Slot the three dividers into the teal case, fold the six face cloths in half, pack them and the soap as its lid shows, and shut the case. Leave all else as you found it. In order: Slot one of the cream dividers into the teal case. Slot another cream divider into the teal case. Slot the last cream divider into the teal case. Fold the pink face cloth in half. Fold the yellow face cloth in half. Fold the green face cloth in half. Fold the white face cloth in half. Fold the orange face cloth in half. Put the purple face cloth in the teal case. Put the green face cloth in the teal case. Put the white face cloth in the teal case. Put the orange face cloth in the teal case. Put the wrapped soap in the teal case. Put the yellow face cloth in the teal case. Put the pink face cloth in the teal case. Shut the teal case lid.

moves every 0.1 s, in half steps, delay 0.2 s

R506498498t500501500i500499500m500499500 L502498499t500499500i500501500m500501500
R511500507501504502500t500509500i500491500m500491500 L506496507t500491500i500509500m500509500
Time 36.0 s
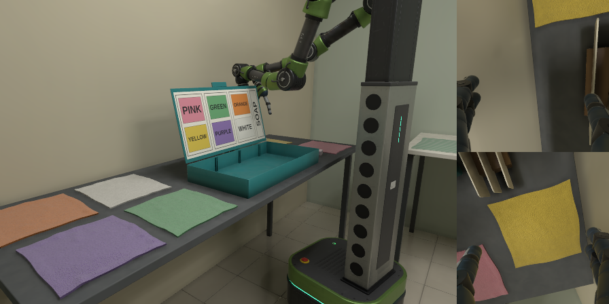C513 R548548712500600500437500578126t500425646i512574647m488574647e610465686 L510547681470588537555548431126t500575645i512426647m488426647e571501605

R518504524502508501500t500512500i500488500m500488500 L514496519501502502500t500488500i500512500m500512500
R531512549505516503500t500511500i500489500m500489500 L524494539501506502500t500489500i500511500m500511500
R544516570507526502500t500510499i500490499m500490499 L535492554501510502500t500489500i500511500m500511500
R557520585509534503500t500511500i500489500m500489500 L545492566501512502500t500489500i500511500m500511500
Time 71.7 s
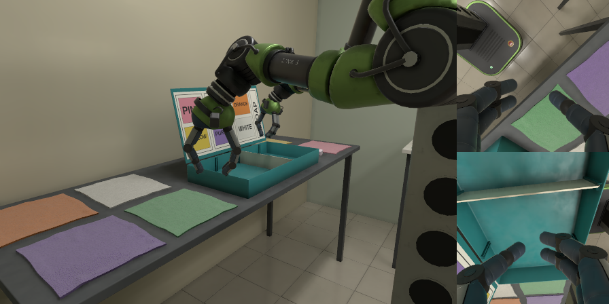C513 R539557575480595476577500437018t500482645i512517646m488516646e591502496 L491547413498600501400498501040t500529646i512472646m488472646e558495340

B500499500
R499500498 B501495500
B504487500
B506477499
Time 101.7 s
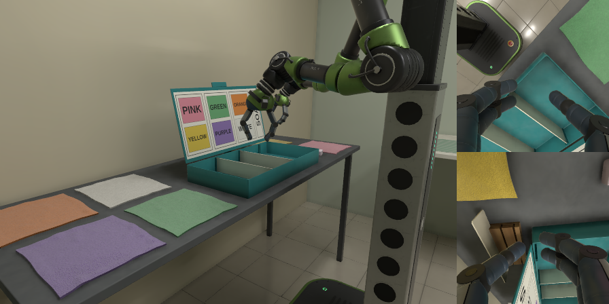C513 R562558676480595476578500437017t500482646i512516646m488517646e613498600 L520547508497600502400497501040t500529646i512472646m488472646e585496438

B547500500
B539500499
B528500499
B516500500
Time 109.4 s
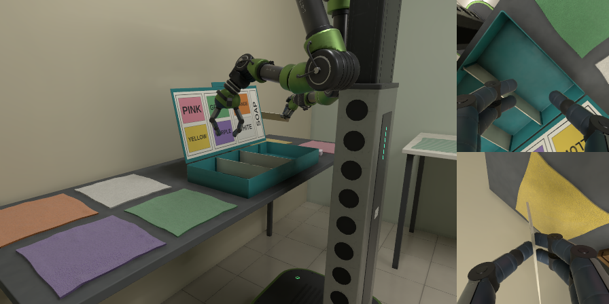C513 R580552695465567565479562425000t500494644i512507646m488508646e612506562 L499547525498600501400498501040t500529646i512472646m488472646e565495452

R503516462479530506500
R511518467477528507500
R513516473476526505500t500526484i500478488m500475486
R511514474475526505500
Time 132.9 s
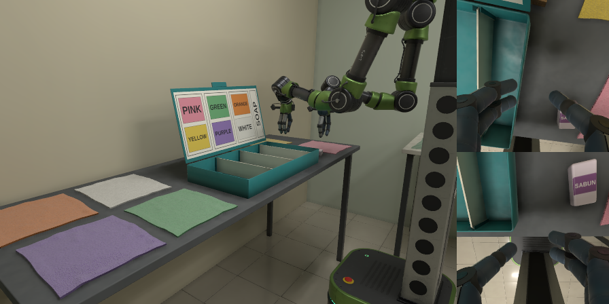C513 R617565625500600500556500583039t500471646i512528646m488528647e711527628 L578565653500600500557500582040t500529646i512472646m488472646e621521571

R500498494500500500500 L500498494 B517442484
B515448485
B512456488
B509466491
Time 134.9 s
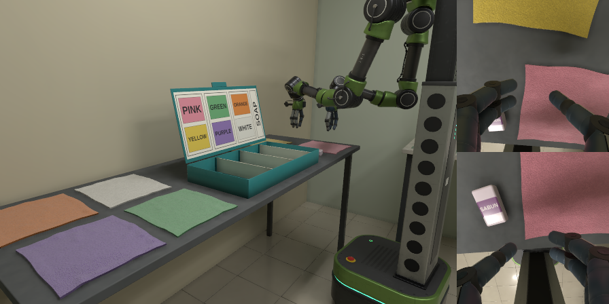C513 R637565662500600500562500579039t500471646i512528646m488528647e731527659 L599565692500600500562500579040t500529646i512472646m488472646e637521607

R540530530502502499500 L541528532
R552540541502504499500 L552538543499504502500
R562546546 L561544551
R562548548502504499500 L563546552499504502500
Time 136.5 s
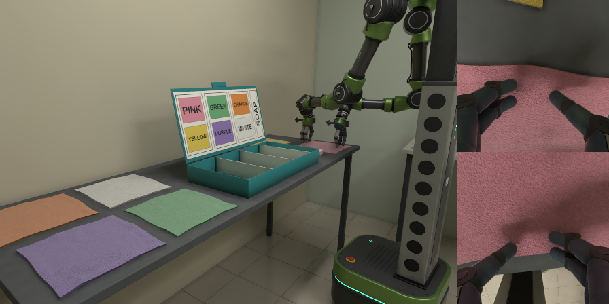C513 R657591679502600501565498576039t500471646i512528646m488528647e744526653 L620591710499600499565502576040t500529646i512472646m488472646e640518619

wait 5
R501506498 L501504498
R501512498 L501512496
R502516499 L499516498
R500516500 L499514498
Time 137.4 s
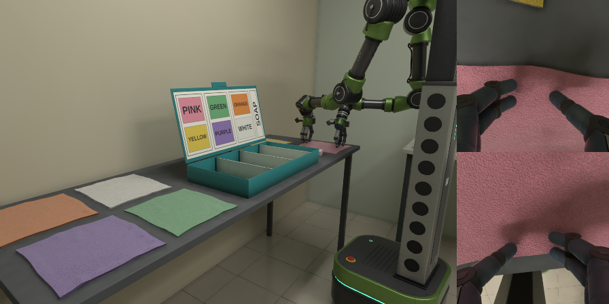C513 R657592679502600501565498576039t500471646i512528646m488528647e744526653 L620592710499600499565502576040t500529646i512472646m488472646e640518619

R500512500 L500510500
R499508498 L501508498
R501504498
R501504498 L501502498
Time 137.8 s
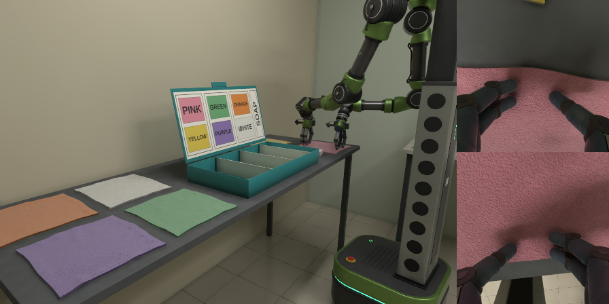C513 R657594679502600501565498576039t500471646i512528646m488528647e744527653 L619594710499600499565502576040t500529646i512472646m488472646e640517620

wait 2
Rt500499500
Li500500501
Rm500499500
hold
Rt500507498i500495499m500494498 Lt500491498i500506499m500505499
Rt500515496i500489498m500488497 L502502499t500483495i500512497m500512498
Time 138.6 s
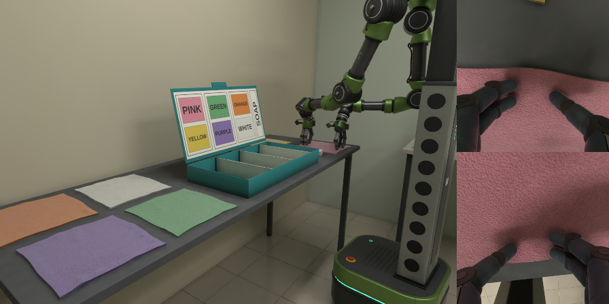C513 R657595679501600501565498576039t500471645i512528646m488528647e744527653 L619595710499600499565501576040t500529646i512472647m488472646e640517620

Rt500525491i500481494m500481494 Lt500473489i500521493m500520494
Rt500526489i500478493m500479493 L500500500t500476490i500521493m500521494
Rt500515494i500485496m500486496 Lt500488496i500512497m500513497
Rt500502501i500496500m500495500 Lt500501503i500502501m500502501
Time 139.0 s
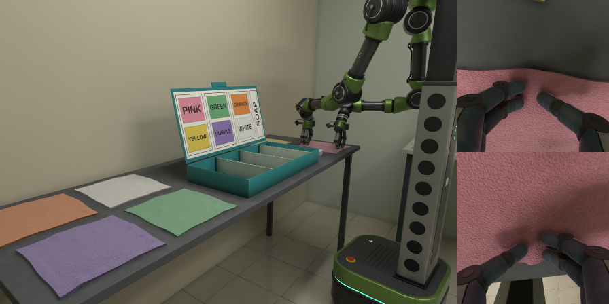C513 R657595679502600501565498576000t500494638i512511642m488511642e744527653 L620595710499600499565502576000t500505637i512490641m488490642e640517620

R499500498t500496504i500501502m500501502 Lt500505505i500498502m500498502
Rt500490506i500507503m500507504 Lt500510506i500493503m500493503
Rt500483507i500513505m500513505 Lt500515506i500488504m500488504
Rt500483506i500514504m500513504 Lt500516505i500488504m500487504
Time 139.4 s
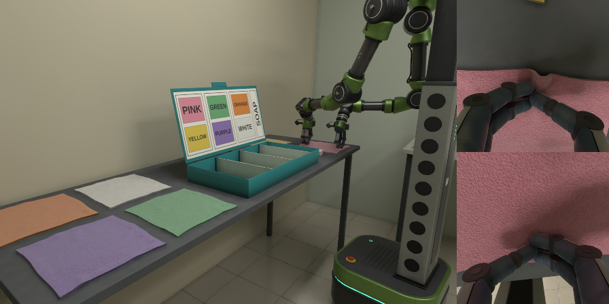C513 R657595679502600501565498576000t500494640i512508643m488508643e744527653 L619595710499600499565502576000t500508641i512490643m488491643e640517620

Rm500510502 Li500491502m500491502
R502500499t500492502i500508502m500509502 Lt500508501i500493501m500493501
Rt500493501i500506501 Lt500507501i500494501m500494501
Rt500493501i500505501m500506501 Lt500506501i500495501m500495501
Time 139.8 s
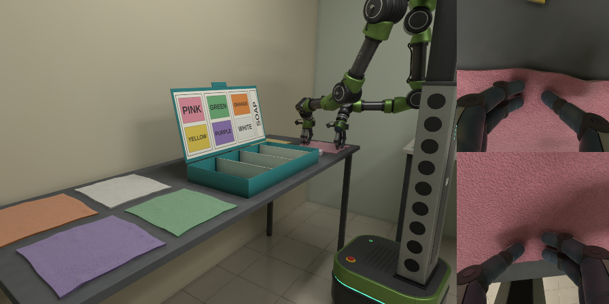C513 R657595679501600502565498576023t500480645i512520646m488520646e744526653 L619595710499600499565501576024t500521645i512480646m488480646e640517620

Rt500501500i500499500m500499500 Lt500498500i500501500m500501500
Rt500509498i500493498m500493498 Lt500490497i500508498m500508498
Rt500516494i500487496m500487496 Lt500482494i500514496m500514496
Rt500521491i500483494m500484494 Lt500480492i500516495m500516495
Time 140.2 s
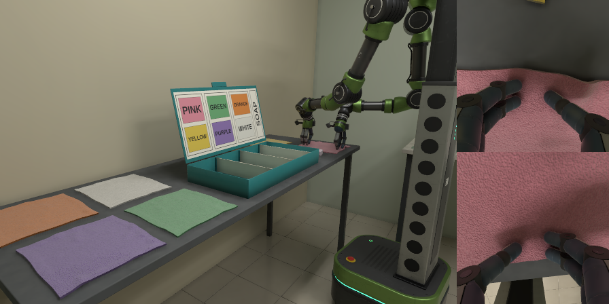C513 R657595679501600501565498576025t500479645i512521646m488521646e744527653 L619595710499600499565501576023t500520645i512480646m488480646e640517620

Rt500518492i500484495m500484495 Lt500483492i500515495m500515495
Rt500508497i500492498m500492498 Lt500493498i500507498m500507498
Rt500502501i500496500m500496500 Lt500496500i500504500m500504500
Rt500498503i500500501m500500501 Lt500498501i500502500m500502500
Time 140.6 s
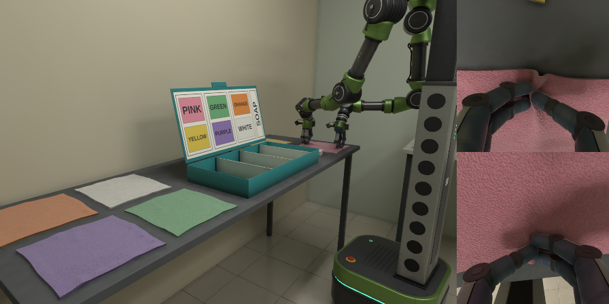C513 R657595679501600501565498576000t500497638i512506642m488506642e744527653 L619595710499600499565502576000t500507641i512490644m488491644e640517620

Rt500499502i500499501 Lt500494498i500506498m500506498
Rt500498502i500500501m500501501 Lt500495498i500506498m500506498
Rt500505499i500495499m500495499 Lt500488494i500512496m500512496
Rt500511495i500490496m500490497 Lt500481489i500517492m500517492
Rt500517490i500485493m500485493 Lt500480488i500518491m500518491
Rt500493505i500503503m500504503 Lt500480488i500518491m500518491
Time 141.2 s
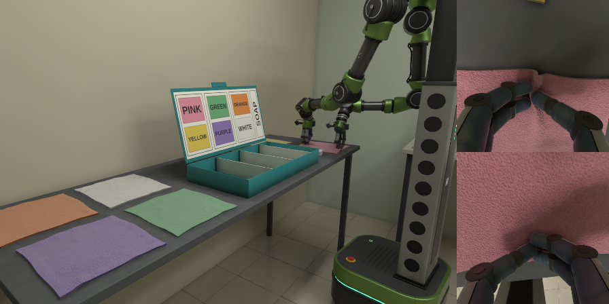C513 R657595679502600501565498576000t500498640i512505643m488505643e744527653 L619595710499600499565502576000t500506641i512491644m488492644e640517620

Rt500494506i500502504m500502504 Lt500480488
Rt500495505i500501503
Rt500500502i500498501m500498501 Li500518491
Rt500503501i500496500m500496500
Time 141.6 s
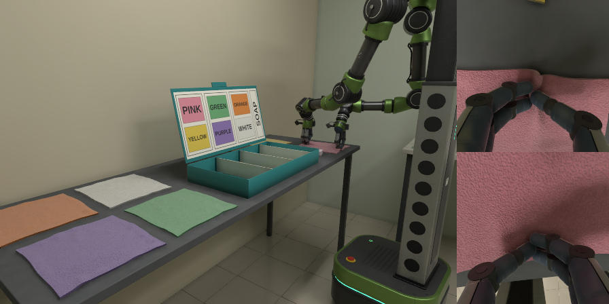C513 R657595679501600501565498576000t500495644i512505646m488506646e744527653 L619595710499600499565502576000t500506641i512492644m488492644e640517620

Ri500495500m500495500
Rt500504500
Rt500512493i500489495m500490495
Rt500524485i500480489m500481489
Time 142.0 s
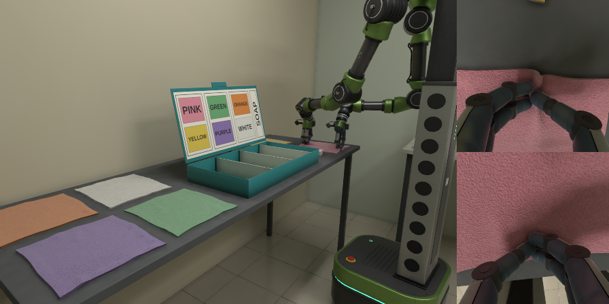C513 R657595679501600501565498576000t500495646i512504648m488504648e744526653 L619595710499600499565502576000t500505641i512492644m488493644e640517620

Rt500530479i500474484m500475485
hold
Rt500524483i500477486
Ri500481488
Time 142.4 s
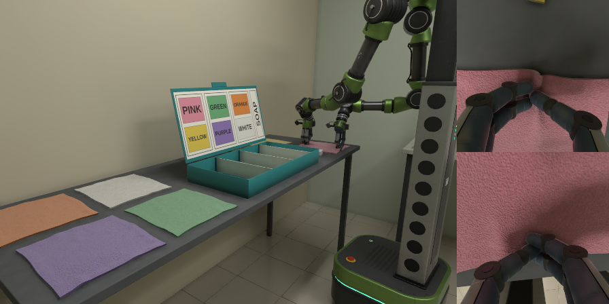C513 R657595679502600501565498576000t500503642i512498645m488499645e744527653 L619595710499600499565502576000t500505641i512492644m488493644e640517620

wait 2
R497492497t500517488i500485491m500485491
R494486495t500497499i500505499m500504499
R494482495t500476503i500527502m500524502
R498482499t500464504i500533502m500531502
R499486498m500526503
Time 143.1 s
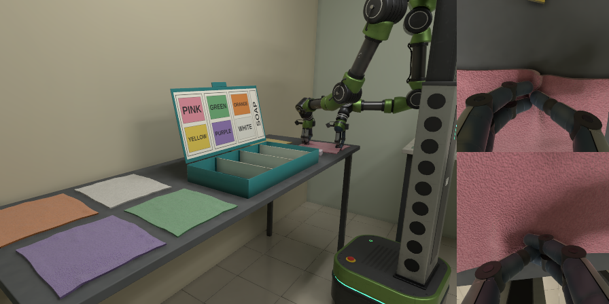C513 R656594679501600501565498576000t500501641i512500644m488501644e744527653 L619595710499600499565502576000t500505641i512492644m488493644e640517620

Ri500518501m500518501
R501494498
hold
hold
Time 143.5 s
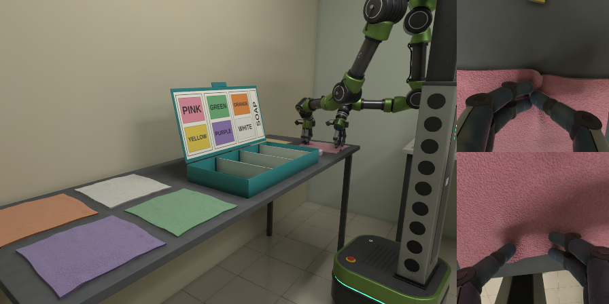C513 R656592679502600501565498576045t500468646i512531647m488529647e744527653 L619595710499600499565502576000t500505641i512492644m488493644e640517620

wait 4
R500500500
R500504500
R500508500
R501512498
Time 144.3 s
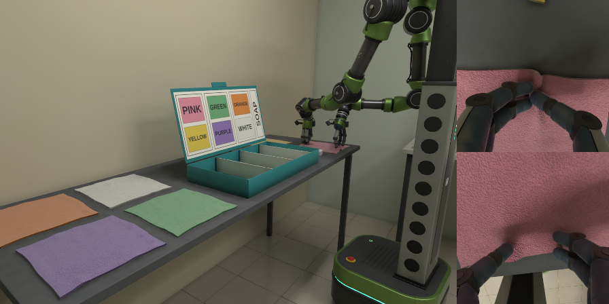C513 R656592679502600501565498576049t500466646i512533647m488533647e744527653 L619595710499600499565502576000t500505641i512492644m488493644e640517620

R501514498
R501514498
R501512498
R499510498
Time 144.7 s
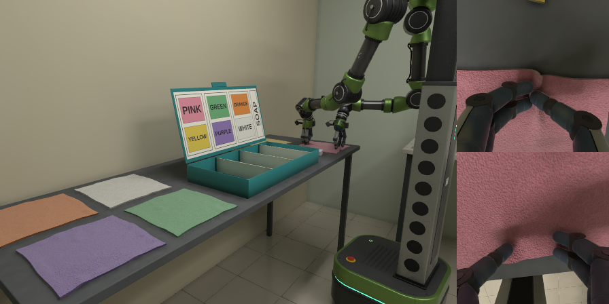C513 R656594679502600501565498576049t500466646i512533647m488533647e744527653 L619595710499600499565502576000t500505641i512492644m488493644e640517620

R499508498t500499500
hold
hold
Rt500499500
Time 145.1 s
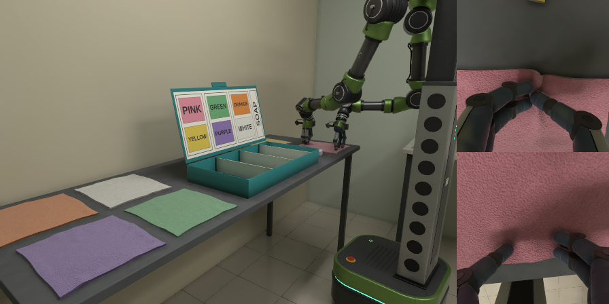C513 R656595678501600501565498576049t500467645i512533647m488533647e743527654 L619595710499600499565502576000t500505641i512492644m488493644e640517620

Rt500506499i500495499m500495499
Rt500512497i500490498m500490498
Rt500517495i500487497m500487497
Rt500515496i500488498m500489498
Rt500507499i500493499
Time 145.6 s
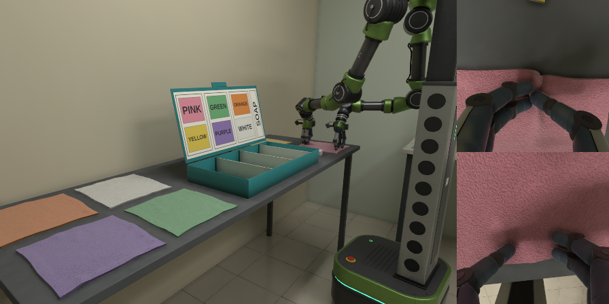C513 R656595678501600501565498576034t500476643i512528645m488527645e743527654 L619595710499600499565501576000t500505641i512492644m488493644e640517620

Rt500500502i500496501m500498501
R501502498t500497502i500498501
Rt500494502i500501501m500503501
Rt500490503i500504501m500506502
Rt500489502i500506501m500507501
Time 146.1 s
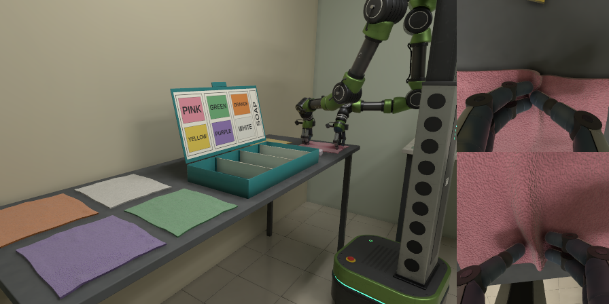C513 R656595679501600502565498576024t500482643i512523645m488522645e743527654 L619595710499600499565502576000t500505641i512492644m488493644e640517620

Rt500489502i500506501m500508501
Rt500489502i500507501m500508501
Rt500490502m500507501
Rt500490502i500507501m500506501
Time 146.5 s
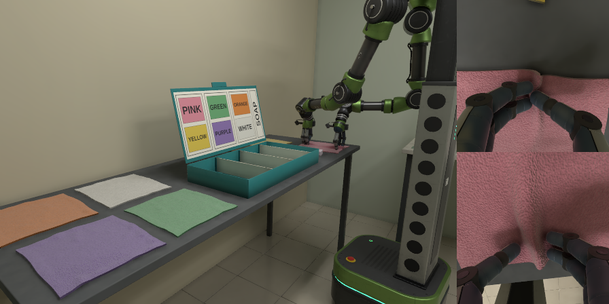C513 R656595679501600502565498576034t500475644i512526646m488526646e743527654 L619595710499600499565501576000t500505641i512492644m488493644e640517620

Rt500499501i500500501m500500501
R501504498500500500500t500506499i500494500m500494500
Rt500513497i500489498m500489498
Rt500515496i500487497m500487497
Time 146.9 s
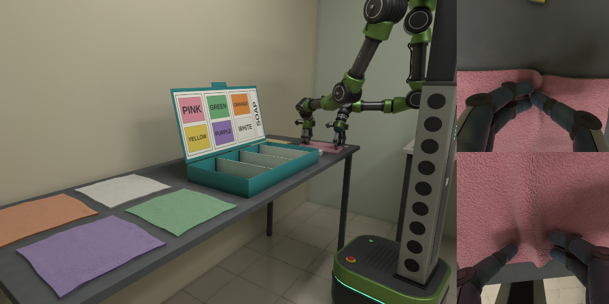C513 R656595679501600501565498576038t500473645i512528646m488528646e743527654 L619595710499600499565502576000t500505641i512492644m488493644e640517620

Rt500517494i500484496m500485496
Rt500508498i500490498m500491498
Rt500502500i500495499m500496500
Rt500496503i500501501m500502502
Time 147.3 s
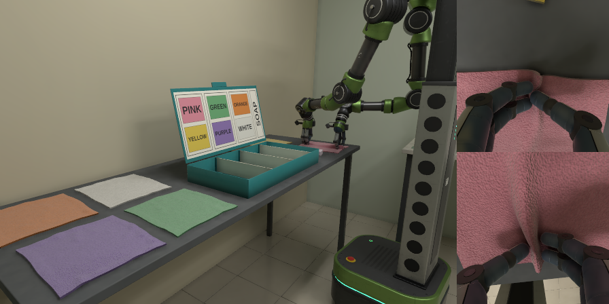C513 R656596679501600501565498576007t500491640i512515644m488514643e743527654 L619595710499600499565502576000t500505641i512492644m488493644e640517620

Rt500490504i500506502m500506502
Rt500487505i500508503m500509503
Rt500488504i500509503m500509503
Rt500489503i500509503m500509503
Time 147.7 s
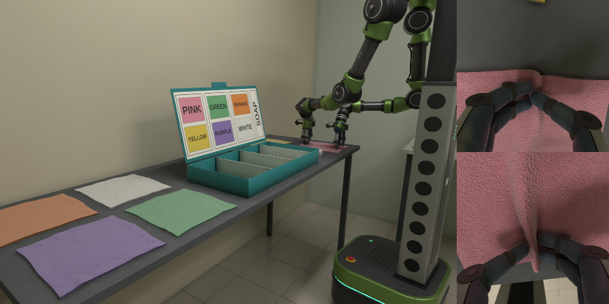C513 R656595679501600501565498576015t500484643i512517645m488516645e743527654 L619595710499600499565501576000t500505641i512492644m488493644e640517620

Rt500489502i500508502m500508502
Rt500489502i500507502
Rt500492502i500505502m500505502
Rt500496501i500502501m500502501
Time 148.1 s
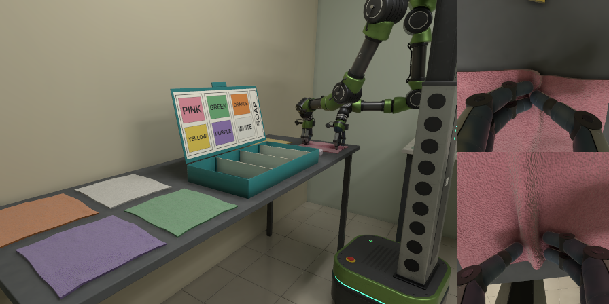C513 R656595679501600501565498576027t500478645i512522646m488521646e743527654 L619595710499600499565502576000t500505641i512492644m488493644e640517620

Rt500505499i500496499m500496499
Rt500512496i500491497m500491497
Rt500517494i500487496m500487496
Rt500524489i500481493m500481493
Rt500516493i500485495m500485495
